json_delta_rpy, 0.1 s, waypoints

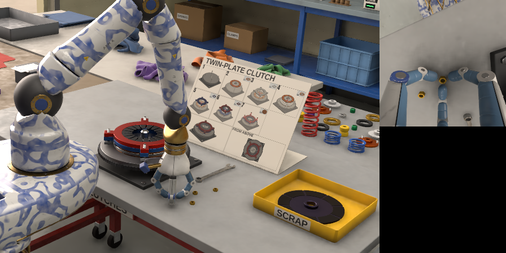R 383 -150 -1, 0 1 -100, 77 64 0, 24, tips 0 -20 132, 18 10 132, -18 10 132. Base. Camera -734 -1134 822, 71 60 -37, 66 -75 6

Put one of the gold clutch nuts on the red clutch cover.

{"arm": {"position": {"x": 0.0, "y": 0.1, "z": -2.2}, "rotation": {"roll": 0.1, "pitch": 0.0, "yaw": 0.0}, "grip": 0.10, "thumb": {"thumb_x": 0.0, "thumb_y": 5.0, "thumb_z": 0.0}, "index": {"index_x": -4.0, "index_y": -2.0, "index_z": 0.0}, "middle": {"middle_x": 4.0, "middle_y": -2.0, "middle_z": 0.0}}, "base": {"forward": -0.2, "left": 0.2, "turn_left": 0.0}}
